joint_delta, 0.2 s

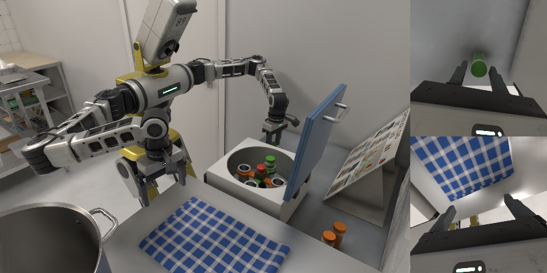R joints 87 68 -72 112 -85 105 -125, 390 -310 217, 0 0 -100, -17 -98 0, 110. L joints 92 59 -105 104 88 -78 33, 432 281 83, 0 0 -100, -22 -98 0, 50. Torso joints 400. Base. Camera 837 -663 714, -55 66 -51, 78 63 -3

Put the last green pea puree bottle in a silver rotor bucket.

L486498496496490514502500 B500500500
